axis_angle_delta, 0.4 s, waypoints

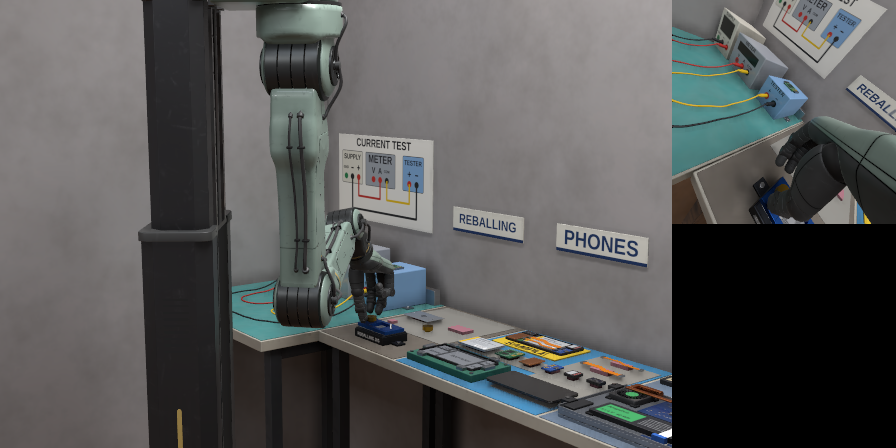R 201 475 52, 5 8 -100, 48 87 10, 38, tips 17 23 150, 30 80 150, 8 80 150, -14 48 79. Base. Camera 185 -1596 578, -3 99 -16, 100 3 -1

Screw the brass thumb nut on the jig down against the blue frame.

position: 2.2 1.2 0.0; rotation: 0.49 0.79 0.37 0.5; gripper: 2.5; thumb: 0.3 1.4 -0.1; ring: 0.0 0.0 0.0
base: 0.0 0.0 0.0
